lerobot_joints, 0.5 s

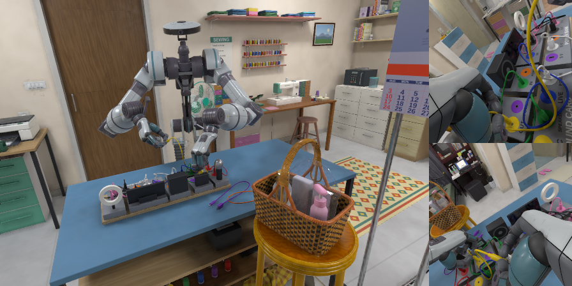R joints 41 40 -20 114 50 -64 77, 714 -157 189, 13 79 -60, 92 -32 -22, 0, tips 25 45 133, 27 69 135, 9 56 79. L joints 67 22 -52 86 41 -66 12, 820 -9 83, 6 1 -100, -82 57 -4, 0, tips 24 -50 134, 27 -71 136, 9 -54 85. Torso joints 519. Base. Camera 1792 -115 576, -92 16 -35, 19 98 -4
{"right_j1.pos": 40.5, "right_j2.pos": 40.4, "right_j3.pos": -20.5, "right_j4.pos": 114.3, "right_j5.pos": 49.9, "right_j6.pos": -64.0, "right_j7.pos": 77.4, "right_grip.pos": 0, "right_thumb_x.pos": 24.9, "right_thumb_y.pos": 45.4, "right_thumb_z.pos": 133.2, "right_index_x.pos": 27.2, "right_index_y.pos": 69.5, "right_index_z.pos": 135.2, "right_middle_x.pos": 8.9, "right_middle_y.pos": 55.7, "right_middle_z.pos": 78.7, "left_j1.pos": 67.3, "left_j2.pos": 22.1, "left_j3.pos": -51.8, "left_j4.pos": 86.2, "left_j5.pos": 40.6, "left_j6.pos": -65.9, "left_j7.pos": 11.6, "left_grip.pos": 0, "left_thumb_x.pos": 24.2, "left_thumb_y.pos": -50.2, "left_thumb_z.pos": 133.6, "left_index_x.pos": 27.4, "left_index_y.pos": -70.7, "left_index_z.pos": 136.2, "left_middle_x.pos": 8.9, "left_middle_y.pos": -54.3, "left_middle_z.pos": 85.0, "t1.pos": 519.3, "forward.pos": 0.0, "left.pos": 0.0, "turn_left.pos": 0.0}

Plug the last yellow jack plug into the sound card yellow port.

{"right_j1.pos": 40.5, "right_j2.pos": 40.4, "right_j3.pos": -20.5, "right_j4.pos": 114.3, "right_j5.pos": 49.9, "right_j6.pos": -63.9, "right_j7.pos": 77.4, "right_grip.pos": 0, "right_thumb_x.pos": 25.7, "right_thumb_y.pos": 50.3, "right_thumb_z.pos": 131.5, "right_index_x.pos": 28.4, "right_index_y.pos": 62.6, "right_index_z.pos": 131.3, "right_middle_x.pos": 8.9, "right_middle_y.pos": 55.9, "right_middle_z.pos": 79.3, "left_j1.pos": 67.1, "left_j2.pos": 22.0, "left_j3.pos": -51.9, "left_j4.pos": 85.9, "left_j5.pos": 40.5, "left_j6.pos": -65.6, "left_j7.pos": 11.5, "left_grip.pos": 0, "left_thumb_x.pos": 24.6, "left_thumb_y.pos": -53.9, "left_thumb_z.pos": 131.9, "left_index_x.pos": 27.7, "left_index_y.pos": -66.1, "left_index_z.pos": 134.4, "left_middle_x.pos": 8.9, "left_middle_y.pos": -54.3, "left_middle_z.pos": 84.8, "t1.pos": 519.3, "forward.pos": 0.0, "left.pos": 0.0, "turn_left.pos": 0.0}
